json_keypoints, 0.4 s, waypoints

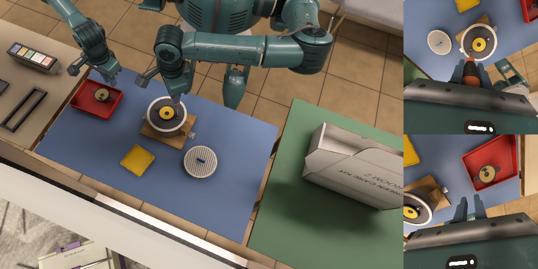R 304 -322 158, 0 0 -100, -38 -92 0, 17. L 373 -85 250, 2 0 -100, -85 -53 -2, 29. Base. Camera 754 24 903, -39 -1 -92, -16 99 5
{"right": {"points": [303.8, -321.6, 277.6, 310.7, -304.7, 157.6, 296.5, -338.8, 157.7]}, "left": {"points": [370.0, -84.9, 370.5, 352.0, -97.9, 250.0, 393.4, -72.1, 250.9]}, "base": [0.0, 0.0, 0.000]}

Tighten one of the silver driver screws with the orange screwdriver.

{"right": {"points": [304.1, -321.6, 277.4, 310.8, -304.7, 157.4, 296.6, -338.8, 157.5]}, "left": {"points": [365.8, -81.2, 363.5, 355.5, -76.7, 243.6, 373.7, -85.1, 243.4]}}
